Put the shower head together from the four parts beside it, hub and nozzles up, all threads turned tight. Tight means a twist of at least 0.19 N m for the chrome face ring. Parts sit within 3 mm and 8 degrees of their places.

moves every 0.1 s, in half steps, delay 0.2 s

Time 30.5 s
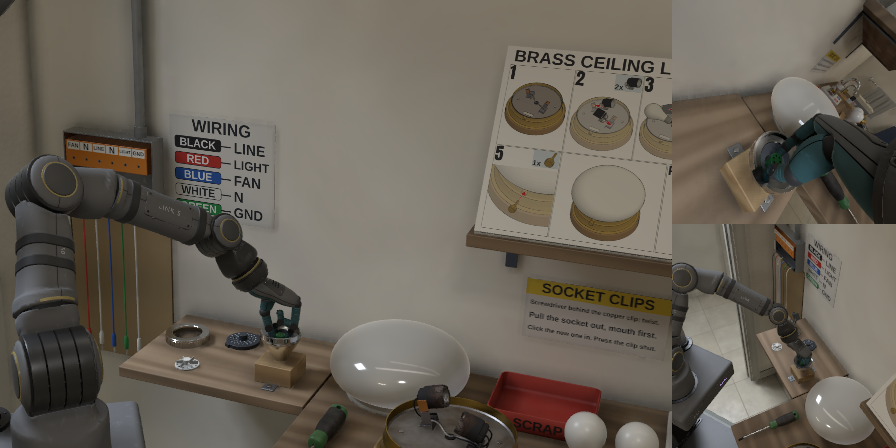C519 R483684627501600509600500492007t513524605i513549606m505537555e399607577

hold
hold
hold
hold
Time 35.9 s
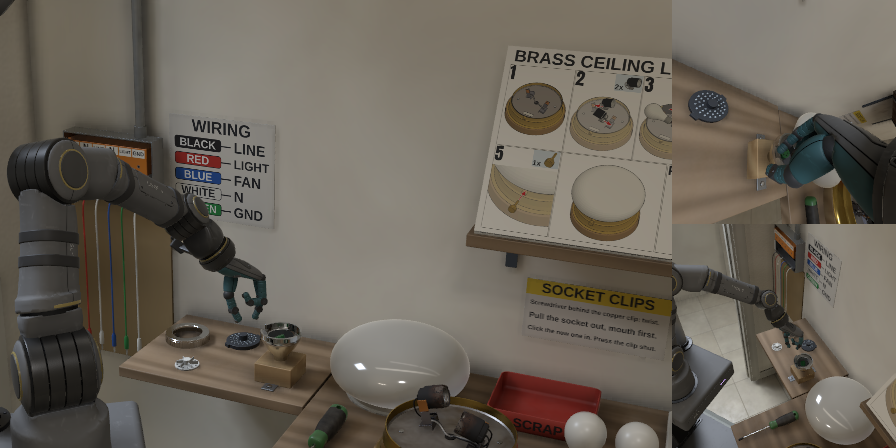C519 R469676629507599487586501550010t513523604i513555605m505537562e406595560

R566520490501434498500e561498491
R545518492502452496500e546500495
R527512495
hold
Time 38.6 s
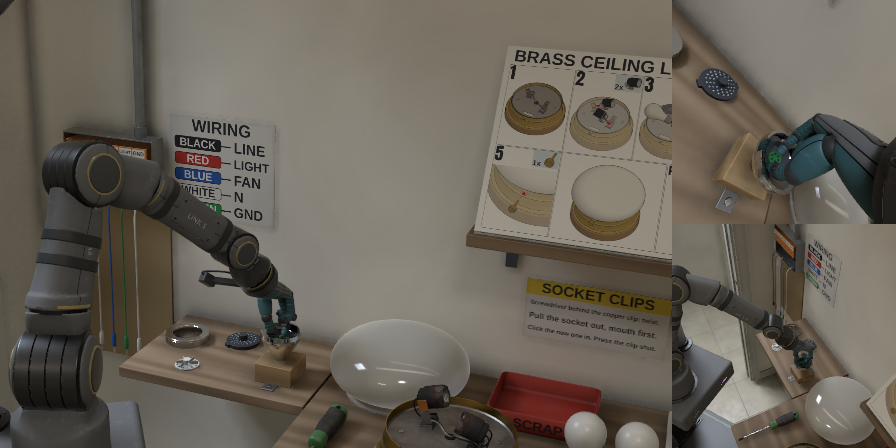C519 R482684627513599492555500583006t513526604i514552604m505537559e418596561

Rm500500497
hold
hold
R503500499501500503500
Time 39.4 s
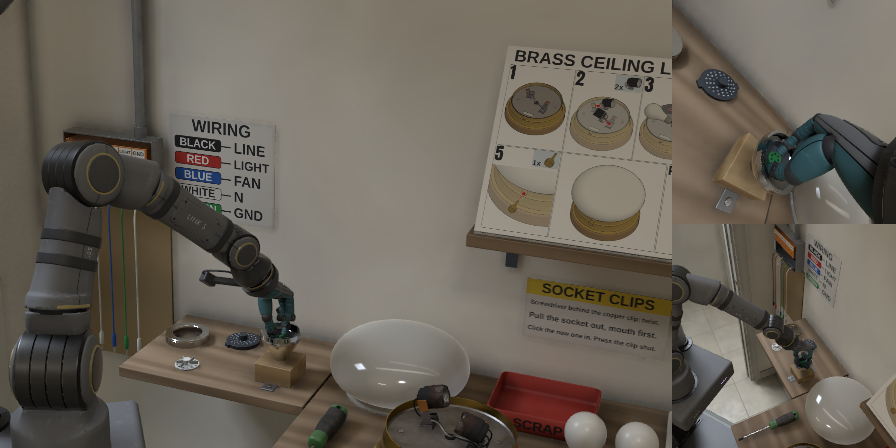C519 R482684627512599492555500583006t513526604i513552605m505537555e417596561

R507498494516502523500
R507498494518500524500
R507498494518500524500
R507498494520500524500t500504499i501496499m500501500
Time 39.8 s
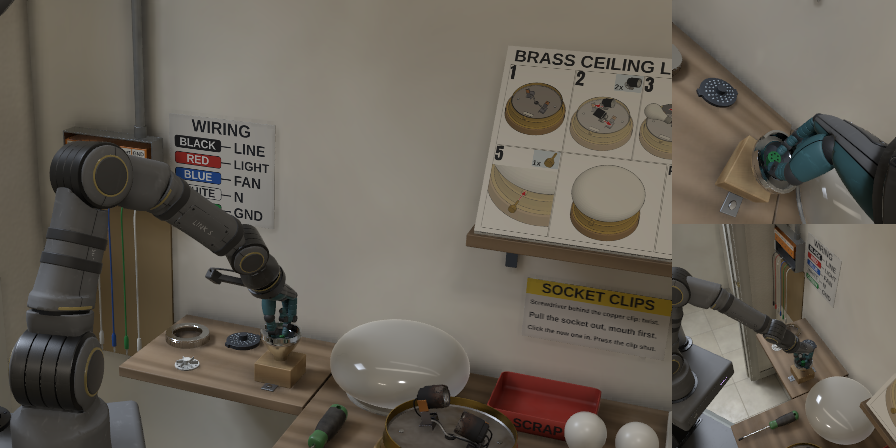C519 R482684627502600499556500583005t513527604i513552605m505537555e421595559

R507498494520500524500
R507500494518500524500m500500501
R509502495519500522500t500503500i500499500
R507502494515500520500t500502500i500499500e512510517
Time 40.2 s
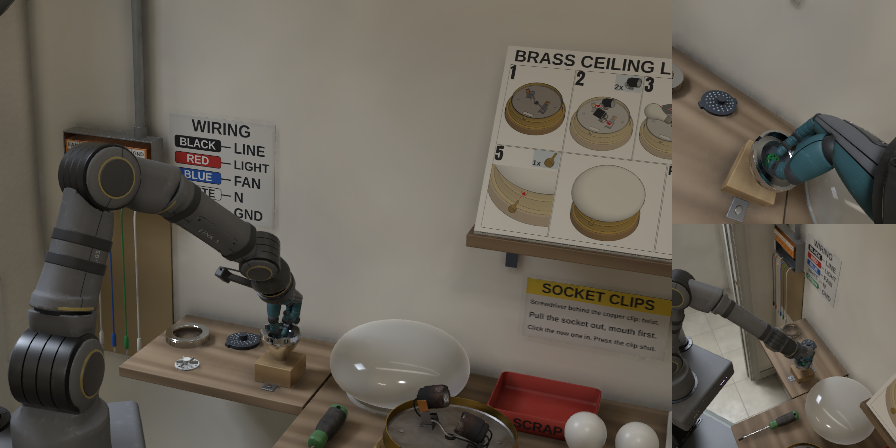C519 R483684627490599508556499583002t513529603i514549604m505537555e423596559

R507502494514500517500t499498501i499502501m500500507e510510518
R504502495509500513500t500501501i500499501e503510517
R503502497507500508500t500502501i500498501
Rt500504500i500496500
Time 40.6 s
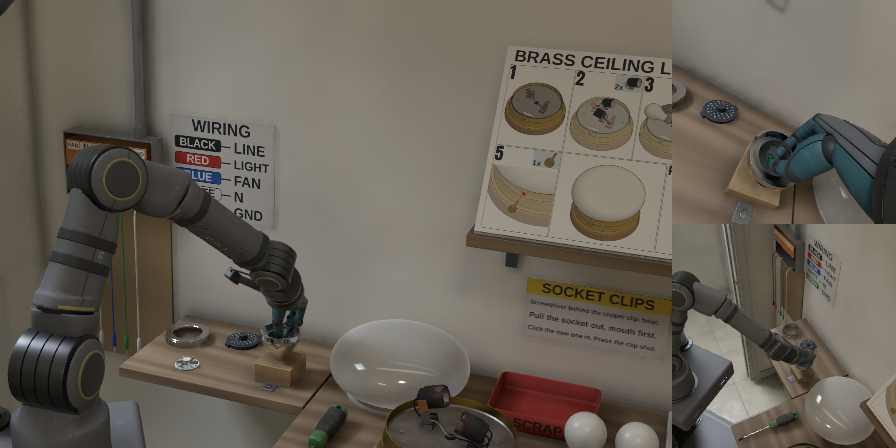C519 R483685626479597516556498583000t513530604i513550605m506536559e425597561

Rt500505500i501495500
Rt500505500i501495500
Rt500502500
R501496498t500503499i500496499
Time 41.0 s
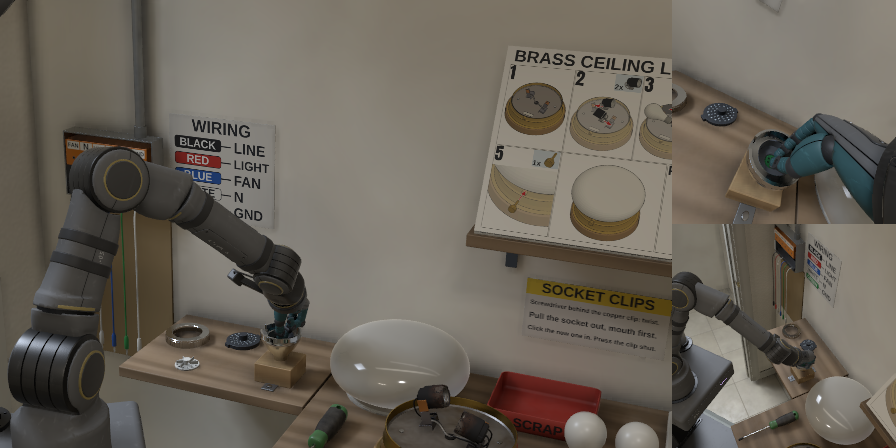C519 R483685626477596518556497583000t513534604i514546606m505537562e426598562

R498472499500504500500t500499499i500500499
R494442499502508501500t500489500i499512501e470484480
R463434503503516503500t500483500i499518500e447476463
R428444509504526506500t500482500i499518499e437470441
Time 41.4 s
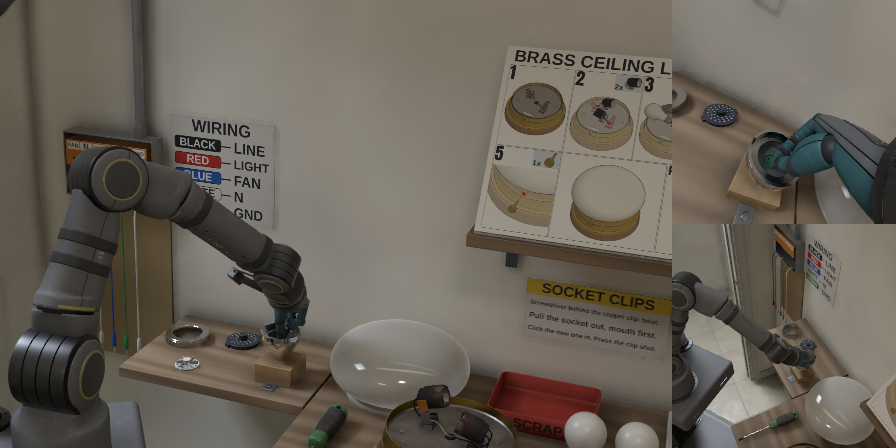C519 R483683626477596518557498582000t513534604i514545606m505537562e425597562

R393480513503534508500e446468425
R377512514505538509500e465474423
R373540515505540509500i500502500e479482440
R373558515506540507500
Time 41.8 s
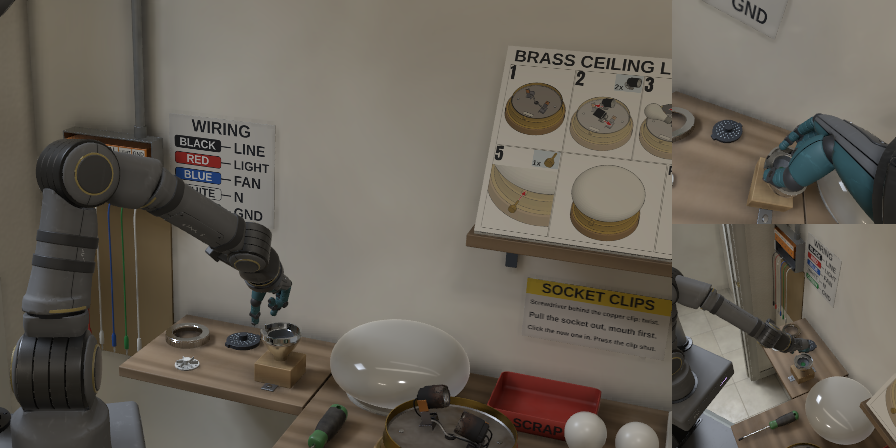C519 R473676628477595523567498574021t513516604i513563605m505537562e417593554

R376568516506540507500
R381576514504540506500
R401576510505536504500
R422570506505530504500
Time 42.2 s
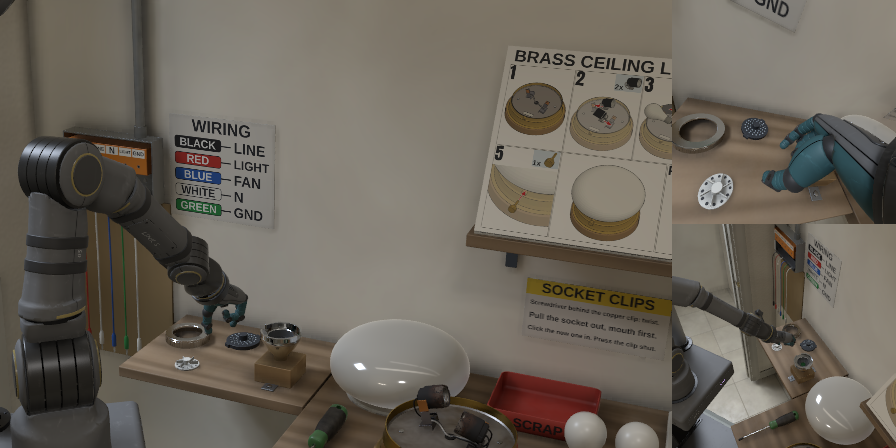C519 R454684631479593530581499558024t513515604i513564605m505537562e414591547

R451550502505520502500e470512541
R473528501e479508526
R489512500e485504513
Re496502505
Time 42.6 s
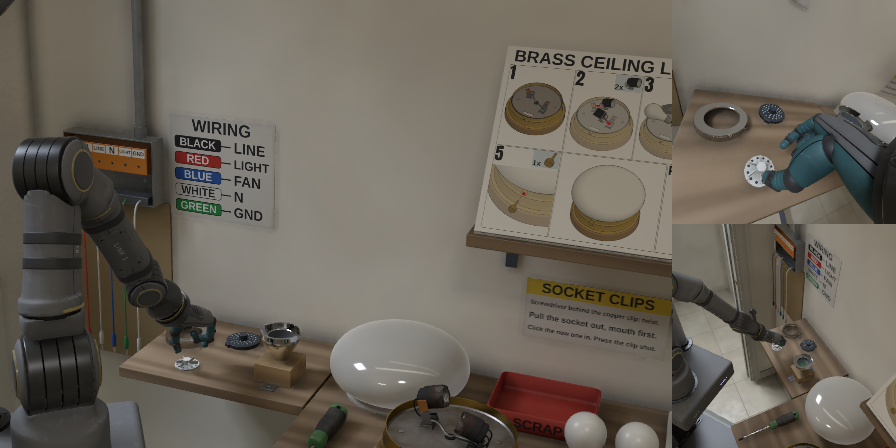C519 R442694632483592535589500545024t513515604i513564605m505537562e410593553

hold
hold
R499514506t500502500i500499500
R497528512497502501500t500505500i500496500
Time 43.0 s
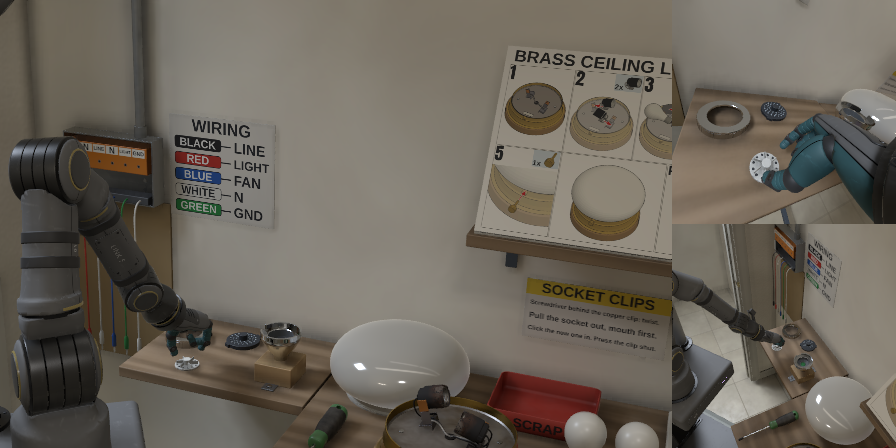C519 R441695632483592536590500544024t513515604i513564605m505537562e408593555

R496536514
R497532512t500504500i500496500
R499520506t500504500i500496500
R499510502502500501500i500496500
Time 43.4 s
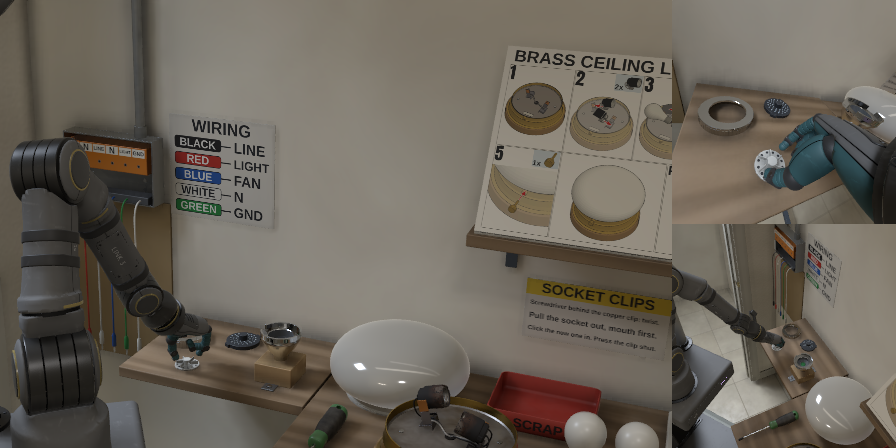C519 R440699634483592535590500544018t513519604i513561605m505537562e407595559

Rt500504500i500496500
R501500498t500504500i500496500
Rt500504500i500496500
Rt500504500i500496500
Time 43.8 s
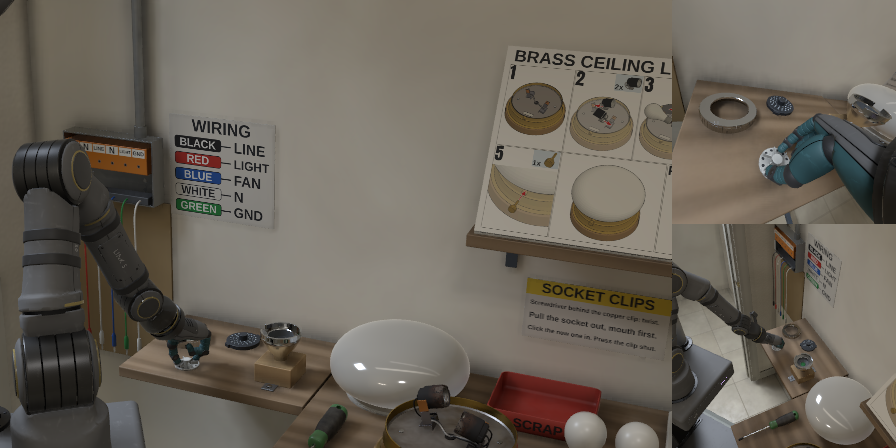C519 R440701635483592535590500544012t513523604i513557605m505537562e407596562

Rt500504500i500496500
Rt500504500i500496500
Rt499504500i500496500
Rt500501500i500499500
Rt500505498i501495498m500500499
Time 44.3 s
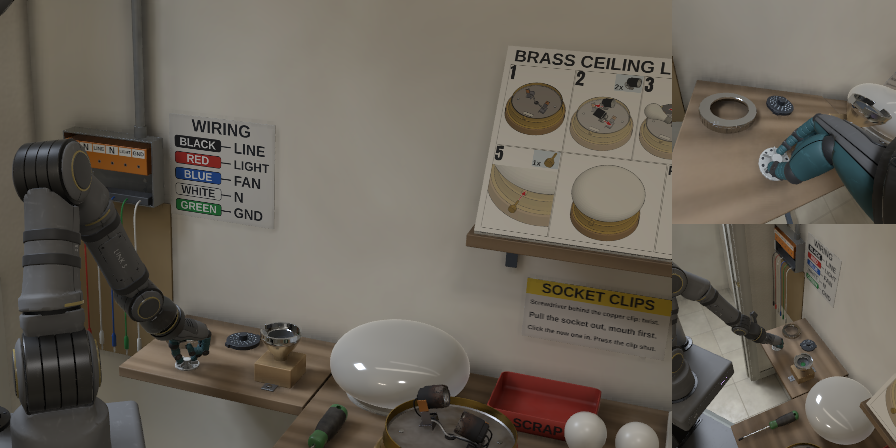C519 R440701635483592535590500544005t513528605i513552605m505537562e407596562

R503500497m500500497
Rt500507498i501493498
Rm500500497
R503498499m500500497
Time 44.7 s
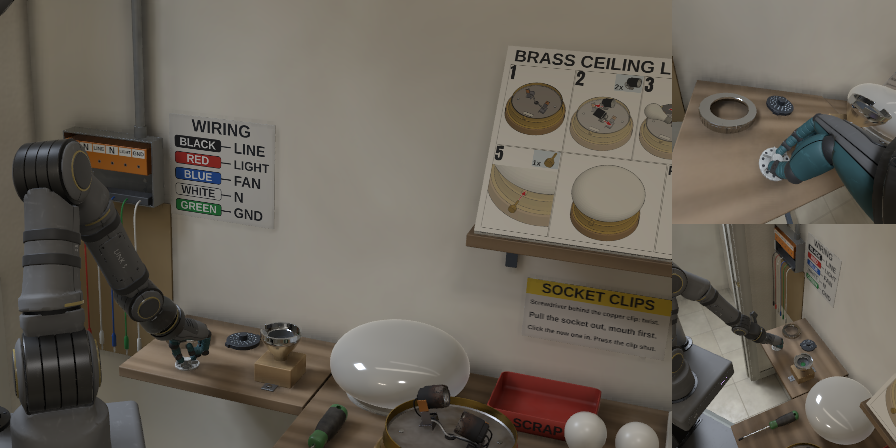C519 R440701635483592535590500544003t513528604i513551605m505537560e407596562

Rt501507498
Rm500500497
Ri501493498
R505490498500502500500m500500498
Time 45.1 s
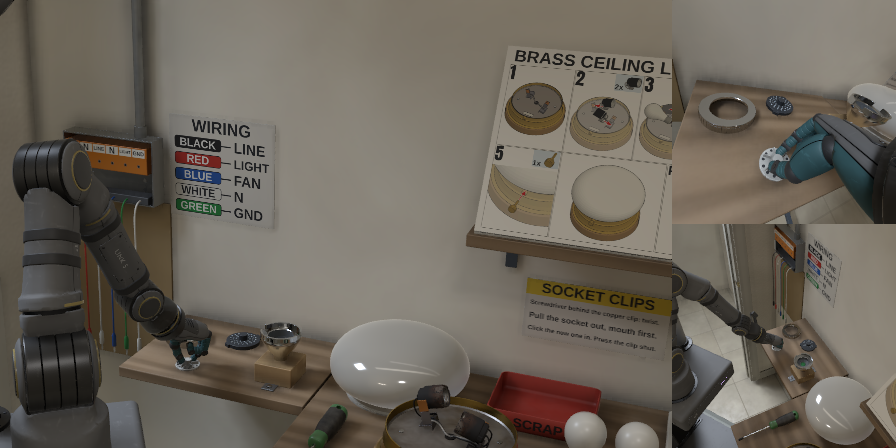C519 R440701635483592535590500544003t513529604i513551605m506537557e407596562

R511476496498508499500
R513460495498512499500
R514450493498516499500e440498473
R519442498502516501500e449498468
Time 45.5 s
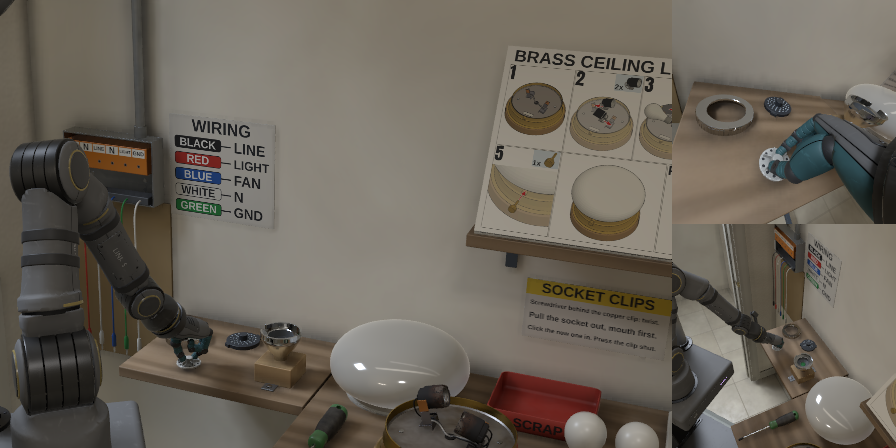C519 R441699634484592535591500542003t513529604i513551605m506537555e406596561

R528442497502518501500e483490466
R537442497504520502500e525484461
R544446491502522501500
R555446485500526500500
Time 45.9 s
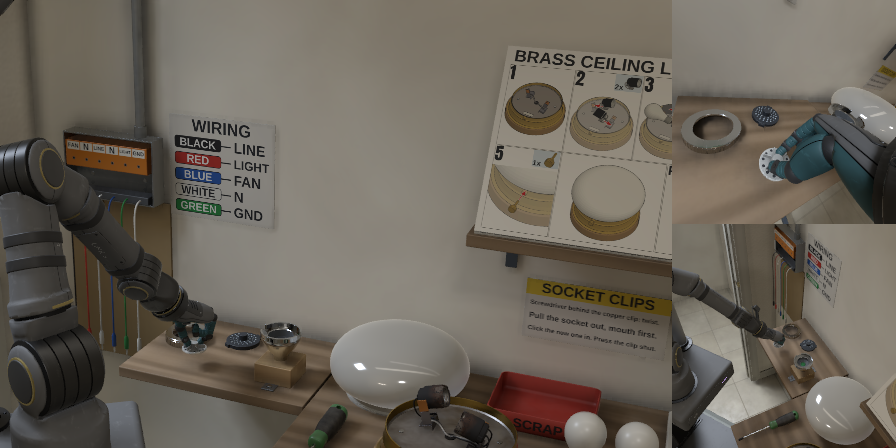C519 R444691634487592537594500534003t513529604i513551605m506537555e399595557

R576438482500532500500
R600432478500540500500
R620434473500546500500
R631444472500548500500
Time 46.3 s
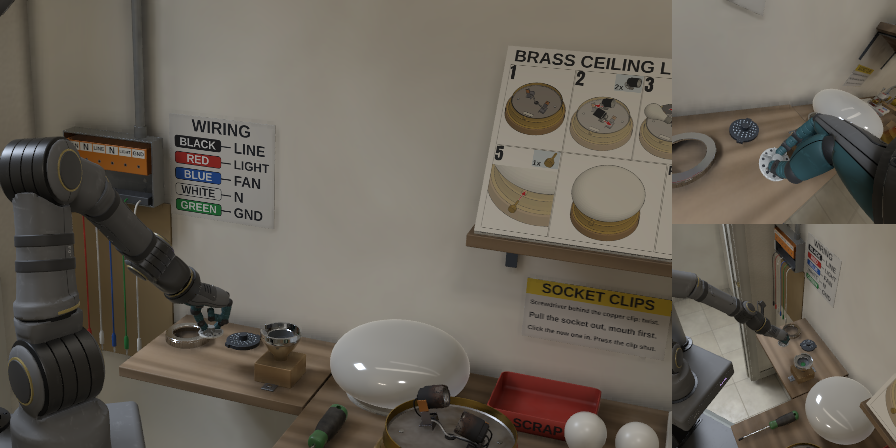C519 R453683632492592539598500521003t513529604i513551605m506537555e406592550

R636460472500548500500
R626484474500544500500
R597516480498536499500e498520567
R561536486500524500500e496522562
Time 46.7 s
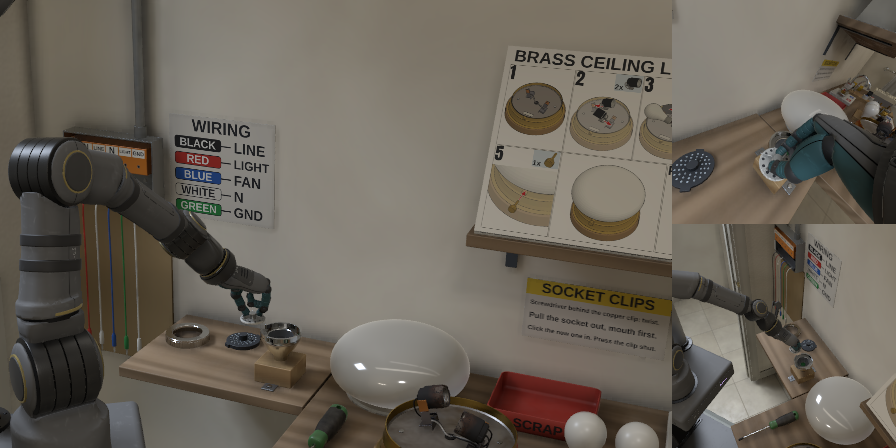C519 R472674629501592539600500496003t513529604i513551605m506537555e410592550

R531534494500514500500e498516543
R513522495
hold
hold
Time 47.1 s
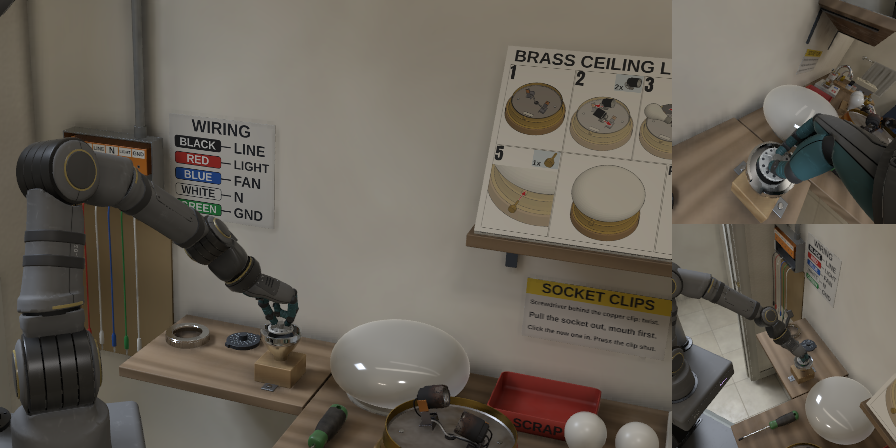C519 R482678627506592538599500483003t513529604i513551605m506537555e409595559

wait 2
R500500500
R499504502
R499506502
R500510500
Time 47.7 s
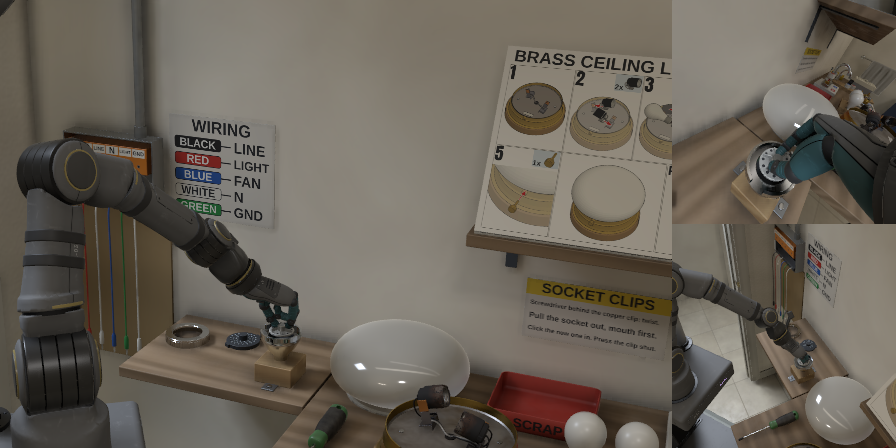C519 R482679627507592538598500482003t513529604i513551605m506537555e409595560

R501514498
R501516498
R501520498
R501518498
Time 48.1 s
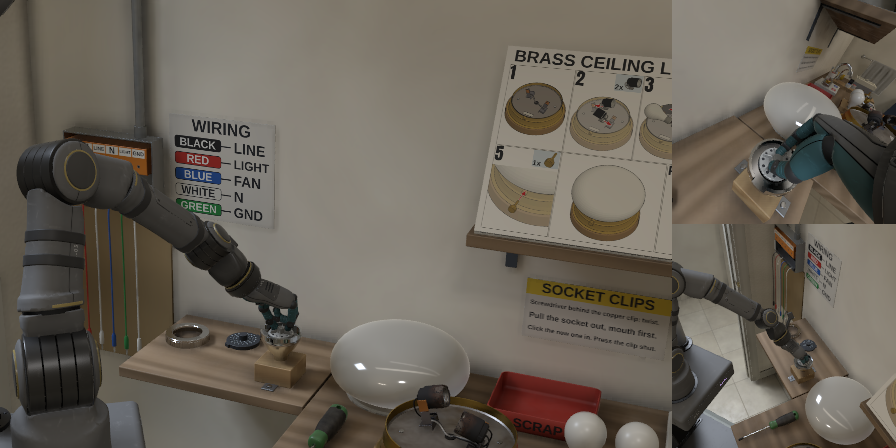C519 R482681627507592538598500482003t513529604i513551605m506537555e409596562

R501514498
hold
R501504498
hold
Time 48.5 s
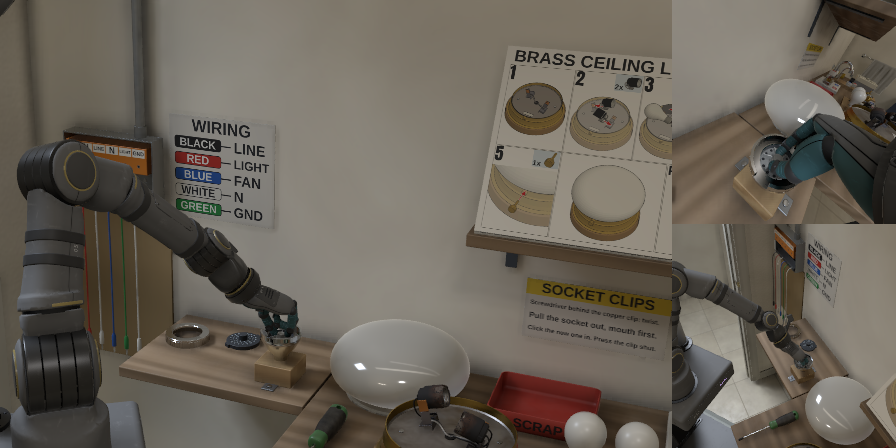C519 R482683627507592538598500482003t513529604i513551605m506537555e408597564

hold
hold
Rt502505499i501495499m500500499
R503500499500498500500t500502500i500498500
Rt500499500i500501500m500500501
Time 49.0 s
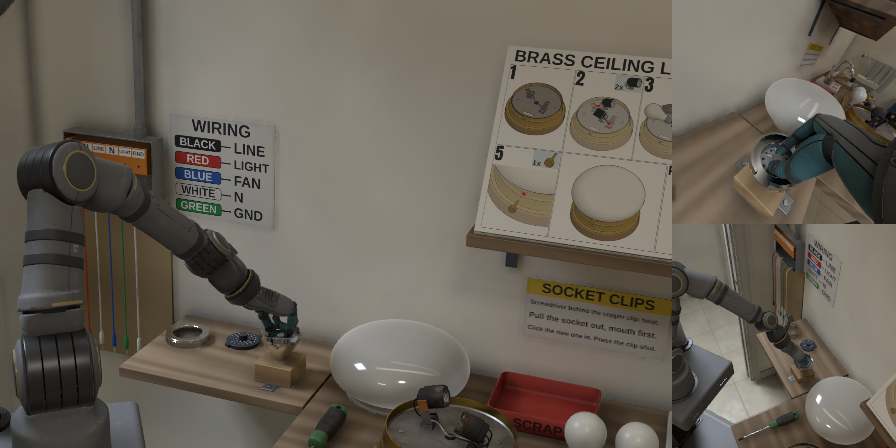C519 R482684627507592538598500482003t513529604i513551605m506537555e408597564

Rt500499500m500500501
R501498498500500500500t500498500i500502500
R500492500t500498500i500503500
R493470510t500494500i500506500m500500501
R484450526503498499500t500489500i500511500m500500502
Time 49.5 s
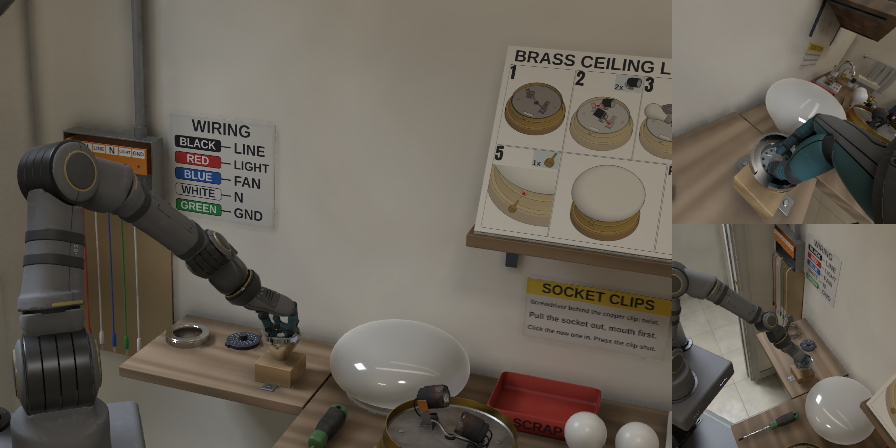C519 R482684627506592538599500483006t513527605i513552606m506537555e408597564

R463450558507494499500t500489500i500510500m500501503
R443464586512490499500t500491500m500500505
R427492607513488500500
R423518617513488500500t500498500m500499504
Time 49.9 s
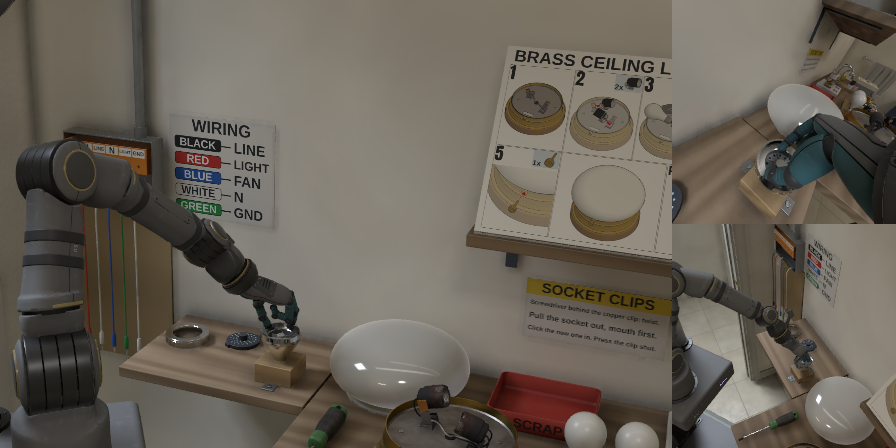C519 R480679630507592539599500484019t513518605i513562606m506537557e408596561

R427552607513488500500
R439580591513488500500
R456594563512488499500
R475590537512490499500
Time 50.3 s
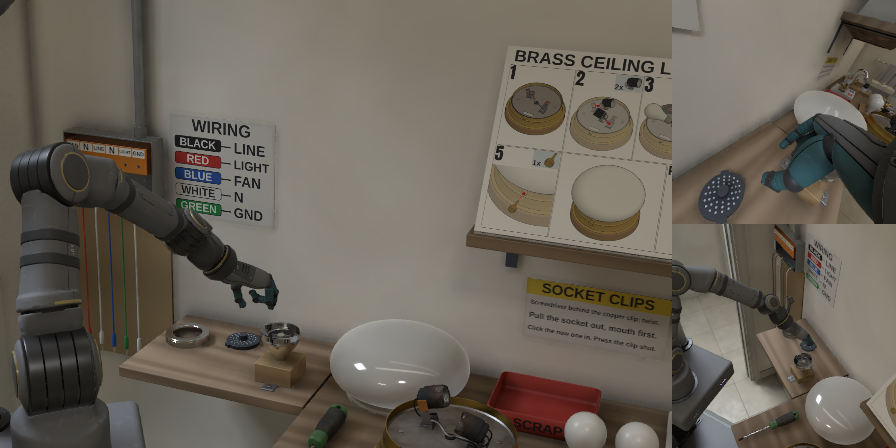C519 R469679647505589546599500490025t513514605i513565606m506537562e404600568

R488564517
R497536503504496500500
hold
hold
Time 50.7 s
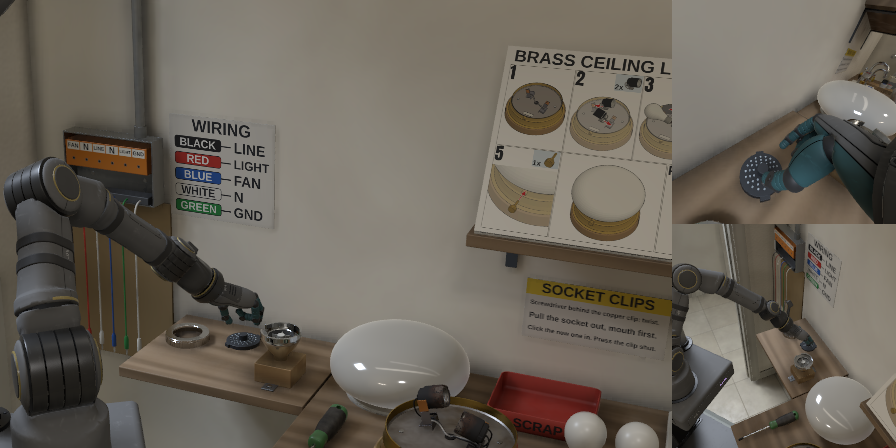C519 R463692655503586551600500495025t513513605i513565606m506537562e398609578

hold
hold
R503516508t500506500i499495500
R503530517
R502538521t500506500i500494500
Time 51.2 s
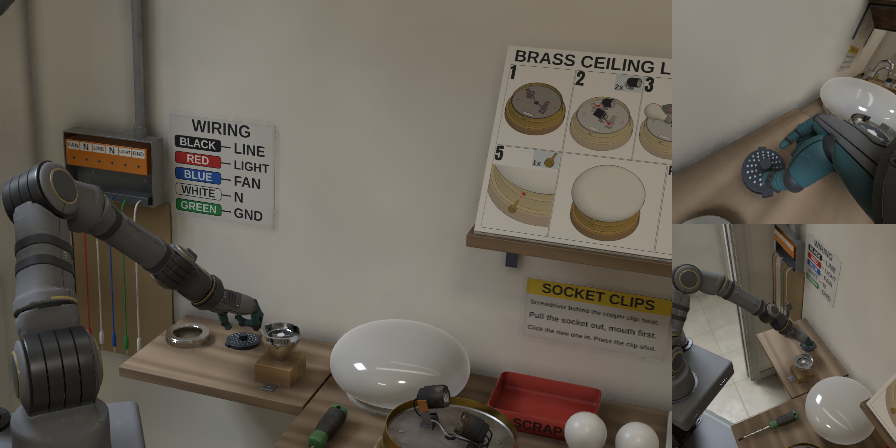C519 R463694656502586551600500496025t513513605i513565606m506537562e397610579

R503532517t500505500i500494500
R502520510t500505500i500494500
Rt500505500i500494500
Rt500505500i501494500
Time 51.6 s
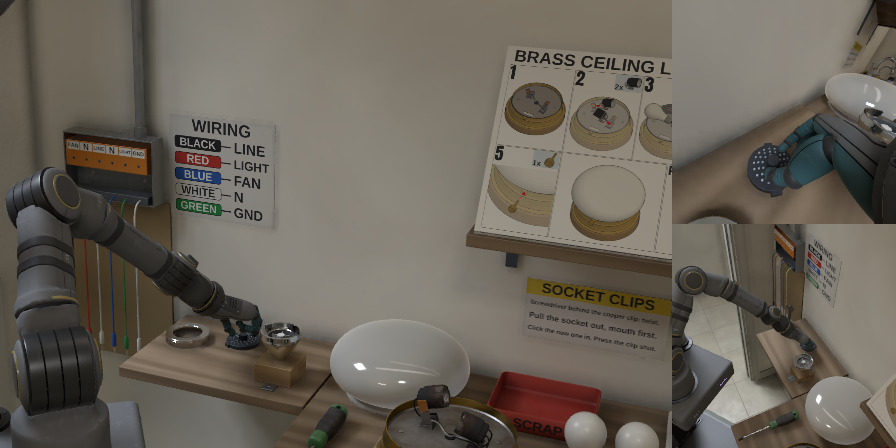C519 R463699658502586551600500496015t513520605i513558606m506537562e397614582

Rt500505500i501494500
Rt499505500i500497500
Rt499506499i500499499
Rt499503499i500495499
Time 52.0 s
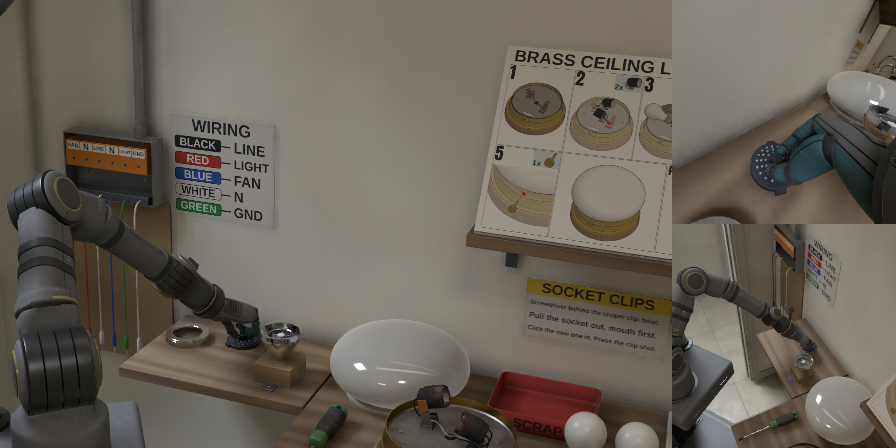C519 R463700659502586551600500496007t513525605i513552606m506537562e397615583

Rt500506498i502490497m500500498
R503496499500502500500t500510497i502486496m500500497
R502468496500512500500t500511496
R502434495500528500500m500500497
R507400484502546501500t500508497i501492497
R514382469500558500500t501505499i501494498m500500497
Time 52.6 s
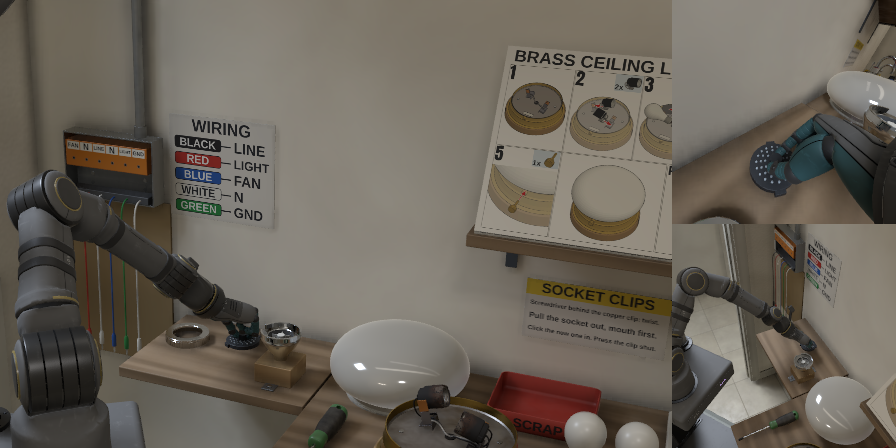C519 R463699659503586551600500495004t513526605i513550606m506537560e397615583

R526384448500566500500t501506499
R537392429500570500500t501507498i501493498m500500497
R548416410500574500500t501509498i501492498
R556436396500574500500t501510497i501491497m500500498
